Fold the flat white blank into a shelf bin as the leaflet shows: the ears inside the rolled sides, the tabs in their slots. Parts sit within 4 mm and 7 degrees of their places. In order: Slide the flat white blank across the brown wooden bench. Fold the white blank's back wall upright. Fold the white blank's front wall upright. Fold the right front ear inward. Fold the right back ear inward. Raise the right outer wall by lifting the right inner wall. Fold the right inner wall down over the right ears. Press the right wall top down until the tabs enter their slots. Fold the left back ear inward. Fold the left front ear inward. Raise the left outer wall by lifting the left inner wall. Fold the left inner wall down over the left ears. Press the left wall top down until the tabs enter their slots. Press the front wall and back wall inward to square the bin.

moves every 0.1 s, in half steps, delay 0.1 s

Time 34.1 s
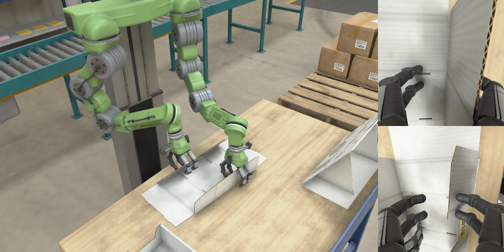C535 R485734517517597482435525572058t518464637i518538638m482538638r482463638e407694555 L539747514502600497566496425071t518543645i518456645m482457645r482544645e507695586

R436490551504500505500t500484507i500520506m500521507r500482506e439494512 Lm500493502e491512519
R429506521498500504500t500485501i500515500m500521502r500481502
R430522481491500501500t500483500i500510498r500484501
R442532450489500498500
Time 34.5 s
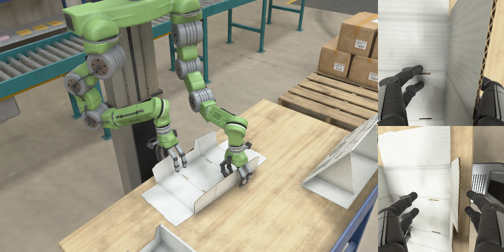C535 R469734523515597480435524572106t518440647i518562647m482564647r482439647e390692561 L539747514502600497566496425070t518543645i518457645m482457645r482543645e507695586

R462534434488500494500m500502499r500496500
R495526427492500489500
R526514430497500485500
R550504439502500486500 Lm500492501
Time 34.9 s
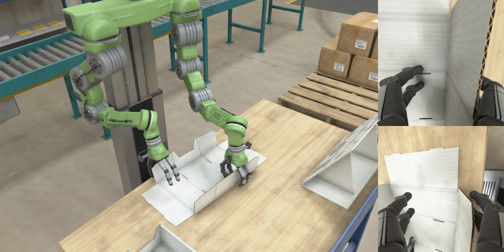C535 R467740508522594476437533570115t518434647i518565647m482566646r482435647e394694570 L539747514502600497566496425070t518543645i518457645m482457645r482543645e507695586

R563504454507500490500
R572508470516500501500
R577512487524500510500m500498501 Lm500492501
R575514505526498516500
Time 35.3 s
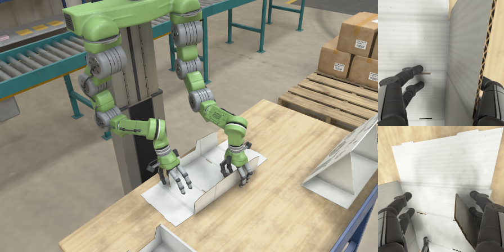C535 R482742501523597487437525573115t518434647i518565647m482567646r482435647e410699557 L539747514502600497566496425070t518543645i518457645m482457645r482543645e507695586

R571516520526498519500m500498501
R563514536523498515500 Lm500492501
R554512547520498510500m500498500
R543508560515498507500
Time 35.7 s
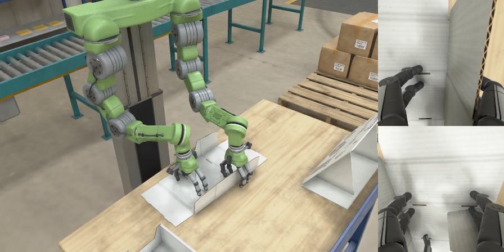C535 R495745509511599504434504575115t518434647i518565647m482566647r482435647e425698547 L539747514502600497566497425071t518543645i518456645m482456645r482543645e507695586

R531504567510500503500 Li500496502m500493501
R514502561506500498500
R499502547
R495502528m500501500
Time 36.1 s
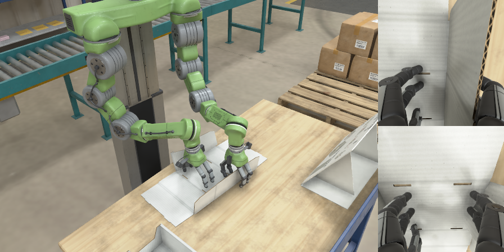C535 R499746521510599509433500574115t518434647i518565647m482563647r482435647e425699548 L539747514502600497566497425071t518543645i518456645m482456645r482543645e507695586

R498500504m500502500
R497498472500500500500 Li500496502m500493501
R494498443500500503500m500503500
R475498424496500505500
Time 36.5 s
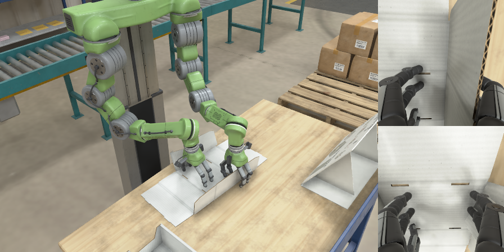C535 R498745517510599509433500574115t518434647i518565647m482565647r482435647e426698547 L539747514502600497566497425071t518543645i518456645m482456645r482543645e507695586

R456496416495500506500e508504487 Lm500494501e491512519
R445494417496500508500 Li500497501
R440492417498500511500m500499500
R439490418501500514500
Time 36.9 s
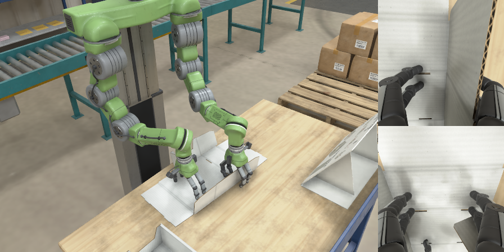C535 R487744499504600507433497574115t518434647i518565647m482566647r482435647e428698543 L539747514502600497566497425071t518543645i518456645m482456645r482543645e507694586

R439488416503500515500 Li500497502
R444488415508498514500
R454488415511498512500
R484490420510500510500
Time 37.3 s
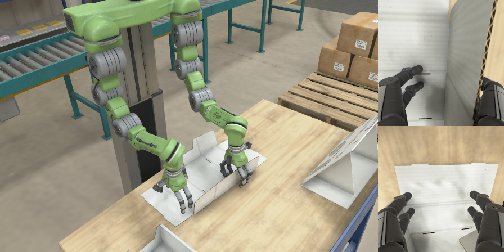C535 R475742480495599514433486573115t518434647i518565647m482565647r482435647e432691533 L539747514502600497566496425071t518543645i518456645m482456645r482543645e507694586

R518492436510500510500 Li500498502
R545492460510498510500
R561492486509498513500e557454449 Lm500495502
R559494524510500517500e553448474 Le491518519
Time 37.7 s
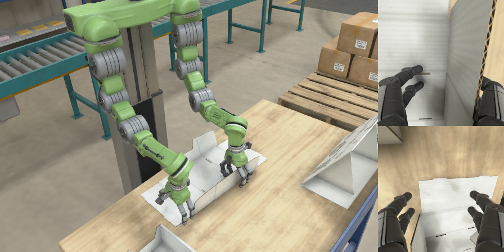C535 R482740471486597522434474571115t518434647i518565647m482565647r482435647e444683518 L539747514502600498566497425071t518543645i518456645m482456645r482543645e507694586

R546494558510500517500e539456499 Le490526517
R518498576511500509500e508480524 Le492524516
R494498581510500500500 Li500499502
R484508583500500490500
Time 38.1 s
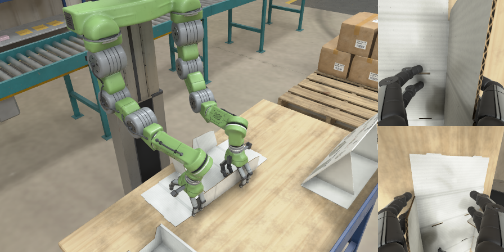C535 R487739486479593529437464569115t518434647i518565647m482565647r482434647e446677522 L539747514502600498566497425071t518543645i518456645m482456645r482543645e507695586

R489514584490500480500
R504518581484502474500
R521518576480504472500 Lm500495501
R538518566480502475500r500501500
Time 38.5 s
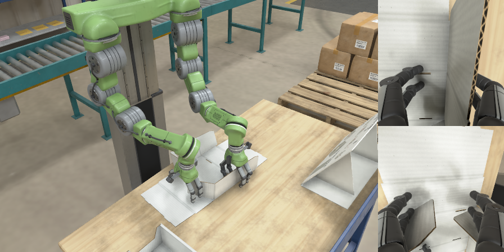C535 R488743503496598518433484573115t518434647i518565647m482565647r482434647e432689540 L539747514502600497566497425070t518543645i518457645m482457646r482543645e507695586

R551516557485502479500r500501500
R566512544491502484500 Li500498501
R574508531496502488500
R568504513500500493500 Lm500494501
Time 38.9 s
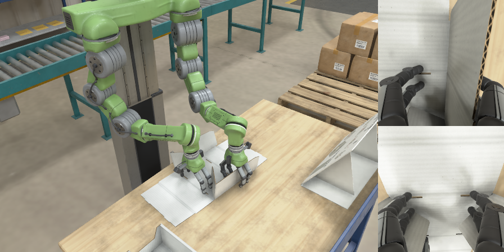C535 R499745512508599509433498575115t518434647i518565647m482565647r482435647e429694544 L539747514502600498566497425070t518543645i518457645m482457645r482543645e507695586

R555502497m500500499
R531500492500500497500
hold
Rm500501500r500499500
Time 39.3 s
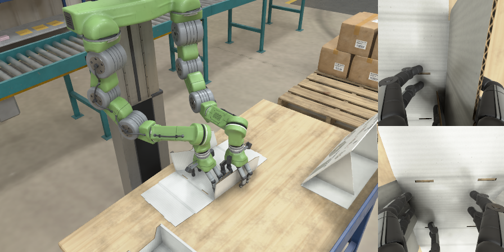C535 R509746512510599509433500575115t518434647i518565647m482565646r482436647e435695542 L539747514502600497566497425071t518543645i518456645m482456645r482543645e507695586

Rr500498500
Li500499502
Rr500498499
R496500501t500503500i500497500m500497500r500501499
R471500501498500501500t500509500i500491500m500491500r500507499
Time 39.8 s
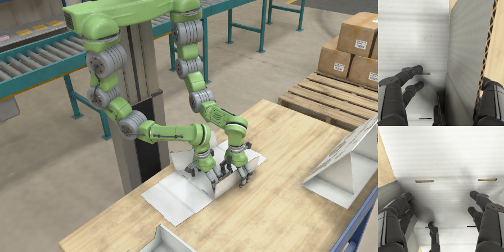C535 R509746512510599509433500575115t518434647i518565647m482565646r482436647e435695542 L539747514502600497566497425071t518543645i518456645m482457645r482543645e507695586

R442498498498500504500t500512500i500488500m500488500r500512500
R420496481496500505500t500509500i500488500m500488500r500512500 Lm500496502
R410496461495502506500t500506500i500488500m500488500r500512500
R415490443494514509500t500504500i500488497m500488496r500512496 Li500499502
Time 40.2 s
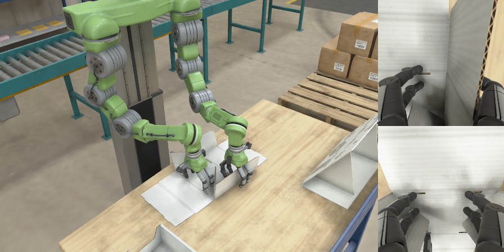C535 R498745510509599508433500575092t518446647i518554647m482553646r482447647e428695545 L539747514502600498566497425070t518543645i518457645m482457645r482543645e507695585

R423484434492528513500t500505500i500488492m500488492r500512492 Li500499502
R438484438492538513500t500507500i500487486m500487486r500513486
R453488448495546511500t500509496i500489487m500490488r500510488
R466492460499552506500t500509492i500496493m500496493r500504493 Lm500495501
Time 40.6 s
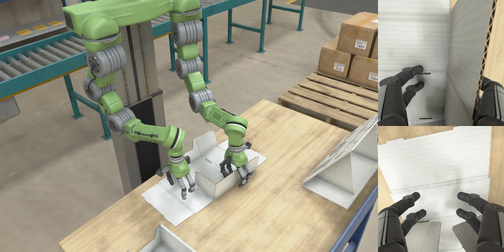C535 R479742496502600502452500588064t518454647i518534636m482534635r482466635e423693547 L539747514502600497566497425070t518543645i518457645m482457645r482543645e507695586

R476494470502556503500t500509489i500498497m500498497r500502497
R481498477501556502500t500511488i500501500m500501500r500499500
R481500477501556502500t500510497i500493497m500493497r500507497
R481498477503556500500t500497503i500499500m500499500r500501500 Lm500495501
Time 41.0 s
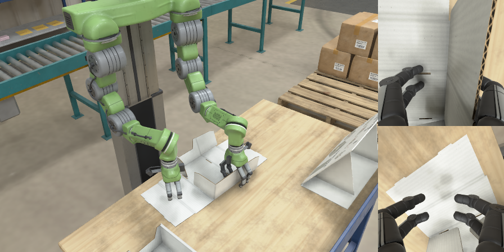C535 R474741491501600502486498599049t518466635i518531631m482531631r482469631e424694545 L539747514502600498566497425070t518543645i518457645m482457645r482543645e507695586

R480500480503556500500t500498499
R480500480503554500500t500502497i500497499m500497499r500503499
R479500478503554500500t500510495i500487495m500487495r500513495 Lr500501500
R479498478503554500500t500501497i500501500m500501500r500499500
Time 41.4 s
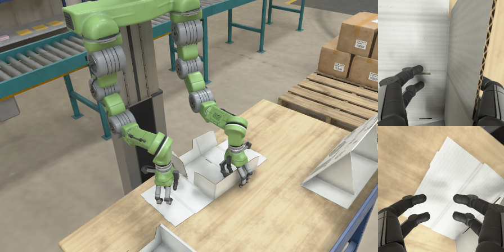C535 R469741485503600504533496594042t518469633i518527630m482527630r482473630e424695544 L539747514502600498566497425070t518543645i518457645m482457645r482543645e507695586

R480500480503554500500t500498498i500506502m500506502r500494502
R480500480502556499500t500497499
R480500480502556499500
R483504480503554500500 Lr500499500
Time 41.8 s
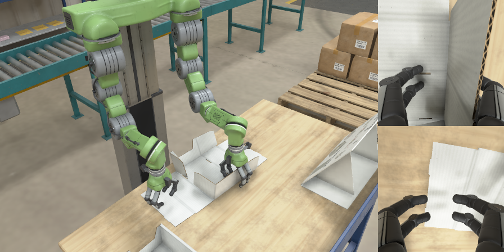C535 R465741481505600504565494576043t518470631i518529630m482529630r482471630e424696543 L539747514502600498566497425070t518543645i518457645m482457645r482544645e507695586

R486512483503548500500
R489530488500530500500 Lm500494501
R495544494
R499532498
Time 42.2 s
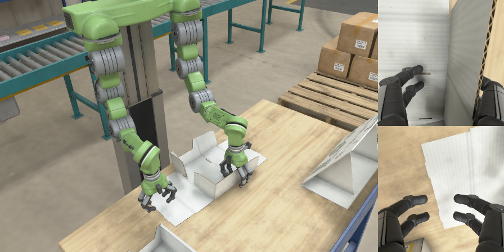C535 R462744478506600504586493550045t518470631i518530631m482530631r482470631e424699542 L539747514502600498566497425070t518543645i518457645m482457645r482543645e507695586

hold
hold
hold
hold
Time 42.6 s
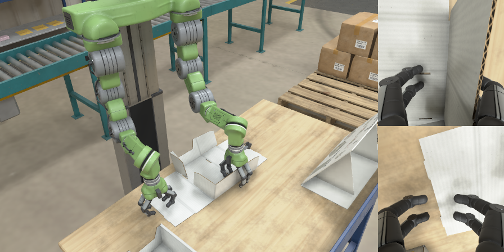C535 R461748477506600503587493550045t518470631i518530631m482530631r482470631e423700542 L539747514502600498566497425070t518543645i518457645m482457645r482543645e507695586

R501512502 Lm500495501
R504524505 Li500499501
R509522509
R514512512
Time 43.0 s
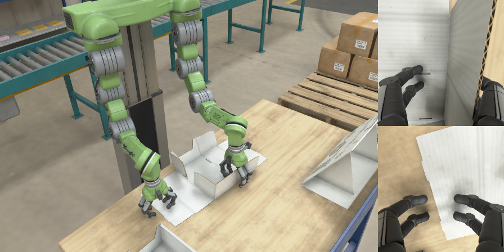C535 R462751478506600503587493550045t518470631i518530631m482530631r482470631e423701543 L539747514502600498566497425070t518543645i518457645m482457645r482543645e507695586

R515504514 L497526510
R515500514503500500500
R509496509516500498500 Li500499502m500495502
R505494504529502496500t500502500i500497499m500497499r500503499
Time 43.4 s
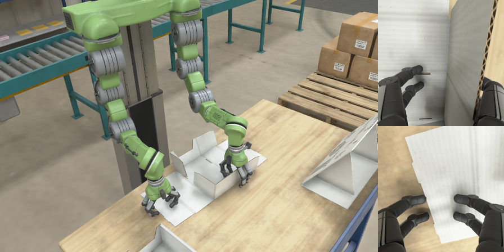C535 R464752480506600505586492550048t518466631i518530631m482530631r482470631e423702544 L539747514502600497566497425070t518543645i518457645m482457645r482543645e507695586

R504490499536504496500t500506499i500494498m500494498r500506498 Li500499502
R504490499540504501500t500508498i500491497m500491497r500509497
R504490499538504505500t500505498i500503501m500503501r500497501
R507490503535502507500t500505498
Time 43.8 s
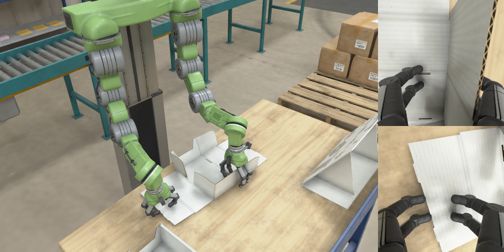C535 R464750481507595531587479544042t518466632i518524628m482524628r482475628e428697533 L539747514502600498566497425070t518543645i518457645m482457645r482543645e507695586

R506492508522490506500t500506498i500506502m500506502r500493503
R505496511508478501500t500507498
R505500514502472499500t500507498r500498501
R503500515502470499500t500507498
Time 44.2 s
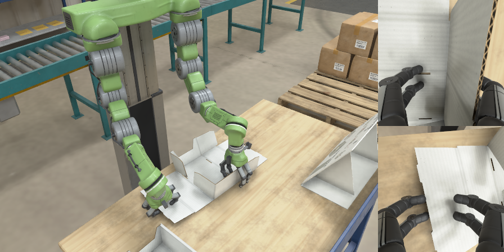C535 R464748482499590543582476553047t518467631i518530631m482530631r482468631e432689525 L539747514502600498566497425070t518543645i518457645m482457645r482543645e507695586

R503500515501470502500t500508498
R502502513500470500500r500501500
R502502513502470499500t500508498
R502500513502470499500 Li500500502
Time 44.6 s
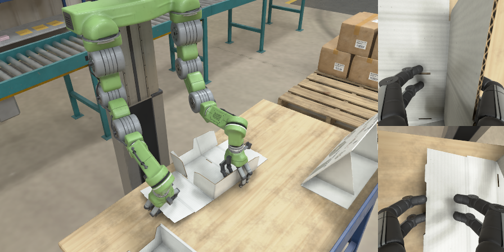C535 R464748484490590541569476568045t518469631i518530631m482530631r482469631e433687525 L539747514502600498566497425070t518543645i518457645m482457645r482543645e507695586

R501498509498472494500r500501500
R499496506495476489500 Lm500496502
R499492506493478483500
R501490504490482475500
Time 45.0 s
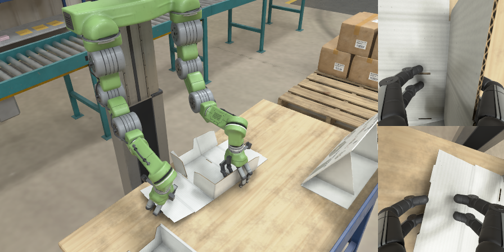C535 R463748485489593536551475582042t518472630i518530631m482530631r482469631e432687529 L539747514502600498566497425070t518543645i518457645m482457645r482543645e507695586

R505486506489492471500
R510484510489504471500t501502499
R519482516493518473500t501501500r500502499
R528480522495528476500t500501501r500503498
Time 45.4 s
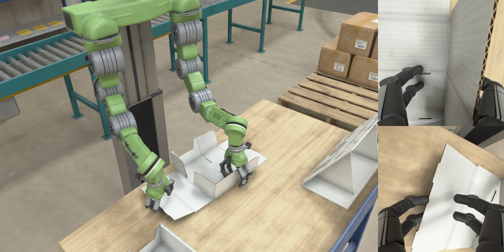C535 R465744486509595528547471583042t519472629i518530631m482530631r482468631e426691537 L539747515502600498566497425070t518543645i518457645m482457645r482543645e507695586

R534474523498532484500t500501501
R537466520503534490500t500500501
R539460524506534495500t500499501
R545452529505528496500t500498501r500501500
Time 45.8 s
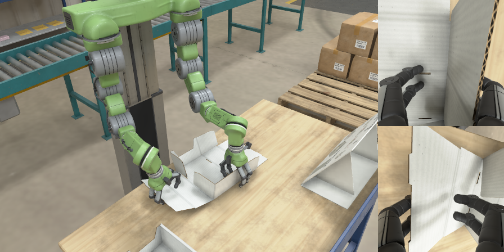C535 R471739490522594525562467571042t519472630i518530631m482530631r482469630e424694542 L539747515502600498566497425070t518543645i518457645m482457645r482543645e507695586

R551448537505518496500
R556448543505508496500 Li500499501m500496501
R559454551504504495500t499500500
R563462556505500494500
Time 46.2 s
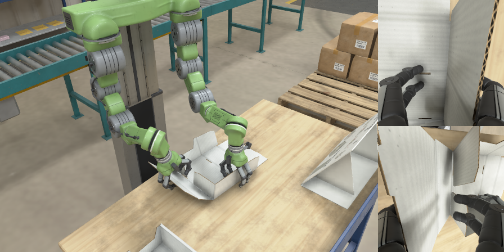C535 R482727499527593525569463562044t519470631i518530631m482530631r482469631e424694543 L539747515502600498566497425070t518543645i518457645m482457645r482543645e507695586

R564468555507500493500
R563472553507500493500
R555482549507500493500
R544490540507500493500 Li500499502
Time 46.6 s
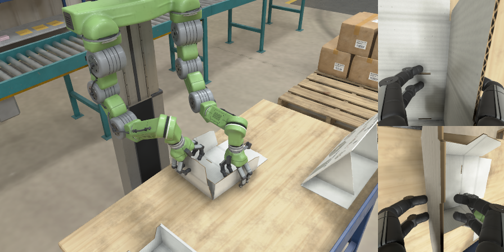C535 R497720512532590528567457560045t518469631i518530631m482530631r482470631e427696543 L539747515502600498566497425070t518543645i518457645m482457645r482543645e507695586

R525494521t500500499
R507496503502500499500
R494490475496498505500
R484480447493498510500t501501500r500501500
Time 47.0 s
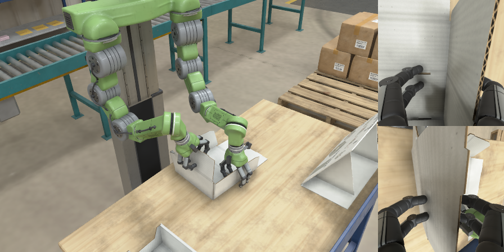C535 R500719514533589530567455559045t518469630i518530631m482530631r482469631e428697542 L539747515502600498566497425070t518543645i518457645m482457645r482543645e507695586

R476474426488500514500
R470476413483500517500
R467478406481500518500
R465482404482500520500
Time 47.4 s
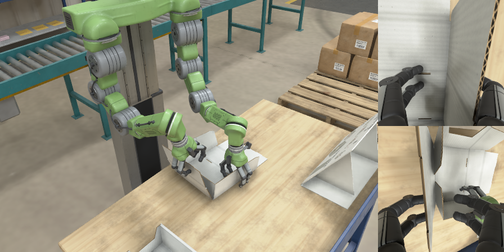C535 R494714497523595521571469564045t519470630i518530631m482530631r482469631e432686537 L539747515502600498566497425070t518543645i518457645m482457645r482543645e507695586

R461488405484500519500
R453496408486500515500
R439502416490500510500
R429506425 Lm500497502
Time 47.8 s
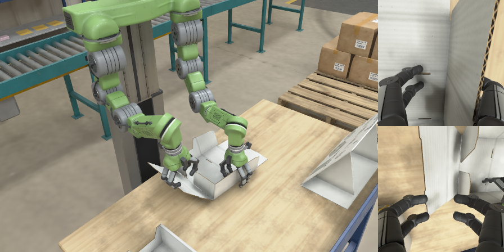C535 R482712475511599511573484566044t519470630i518530631m482530631r482470631e435676528 L539747514502600498566497425070t518543645i518457645m482456645r482543645e507695586

R432506440
R447506454497500502500
R471502474
hold
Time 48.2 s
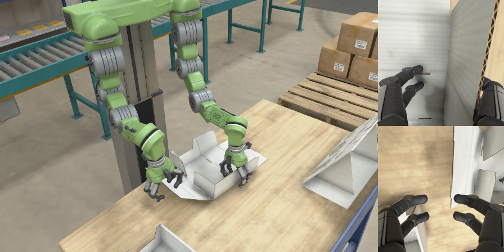C535 R471713465511599510573485566044t519470630i518530631m482530631r482470631e432675524 L539747514502600498566497425070t518543645i518457645m482457645r482543645e507695586

hold
hold
hold
R475516503504502495500
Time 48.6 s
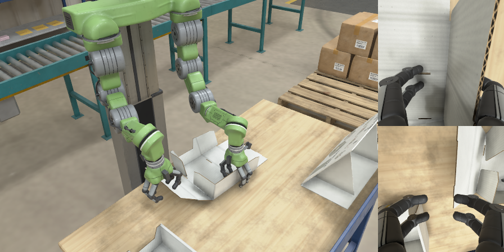C535 R471713465510599509574486566044t519470630i518530631m482530631r482470631e432675524 L539747514502600498566497425070t518543645i518457645m482457645r482543645e507695586

R450534506509504489500e470506517 Le491516519
R439552512514504485500e466510525
R440568519514502485500e469522525
R454582528511500487500e475540530 Lm500498502e491514519
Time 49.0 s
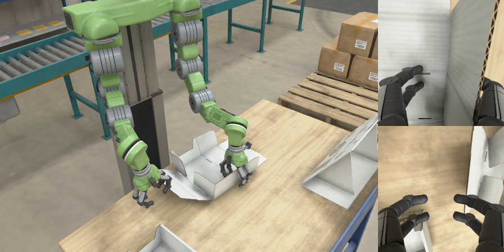C535 R460722467519597516573475563044t519470630i518530631m482530631r482470631e427677527 L539747514502600498566497425070t518543645i518457645m482457645r482543645e507696586

R472588537509500491500
R498580546507500493500
R523564555505500494500 Lm500497501
R548530564
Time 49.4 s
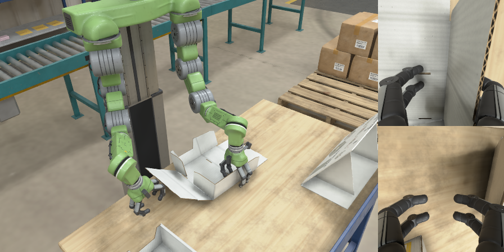C535 R458741477527594523571465561044t519470630i518530631m482530631r482470631e423688537 L539747515502600498566497425070t518543645i518457645m482457645r482543645e507696586

R568500567
R572476562
R566462554502500499500
R558454550
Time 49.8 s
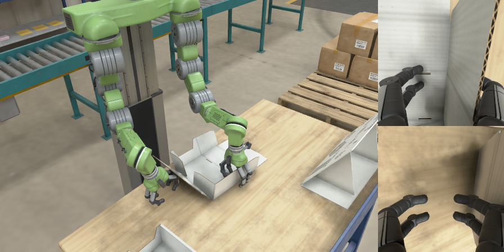C535 R472737491527594523571465561044t519470630i518530631m482530631r482470631e422690545 L539747515502600498566497425070t518543645i518457645m482457645r482543645e507696585

R556454546 Lm500498501
R558462550
R561472550
R553482546
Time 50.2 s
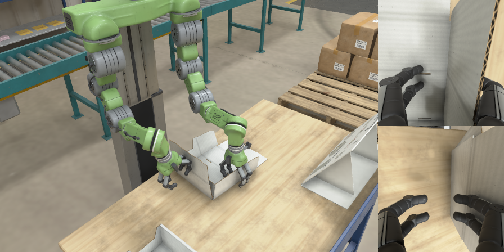C535 R482730500527594523571465561044t519470630i518530631m482530631r482470631e422689546 L539747515502600498566497425070t518543645i518457645m482457645r482543645e507696586

R545484539
R539484534
R535486529i500503500e506494498 Lm500498502r500499501
R533494525m500503501
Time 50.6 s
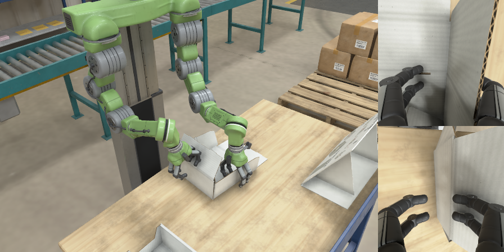C535 R492725509527593523571464561042t519470630i518528630m482528630r482470631e424689546 L539747515502600498566497425070t518543645i518457645m482457645r482543645e507696586

R531504527i500504501 Li500498501
R525520521m500504501
R521528515496500505500
R513528508491500511500i500504502m500505502 Lr500500499
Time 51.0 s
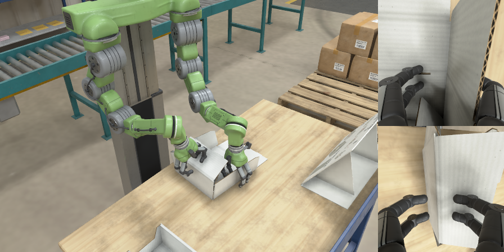C535 R497728513526594523571465561043t519470631i518529629m482528629r482470631e425691546 L539747515502600498566497425070t518543645i518457645m482457645r482542646e507695586

R506526505486500515500
R504522502486500515500i500505502m500506502 Li500498502m500499502r500501499
R503520500489498513500
R499514498497498507500i500506503m500505503
